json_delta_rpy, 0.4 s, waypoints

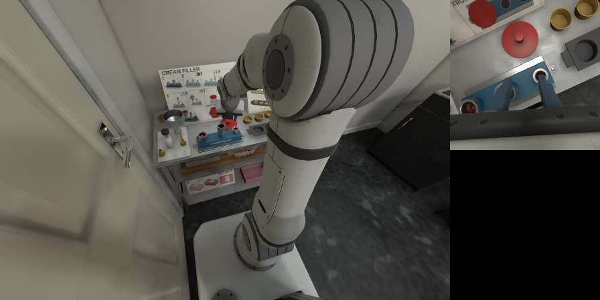R 547 -27 144, 41 -13 -90, -31 -95 0, 40. Camera -2 132 593, 62 -15 -77, -24 -97 0

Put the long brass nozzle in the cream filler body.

{"arm": {"position": {"x": -12.2, "y": 99.4, "z": 0.5}, "rotation": {"roll": -0.2, "pitch": 0.1, "yaw": 13.3}}}
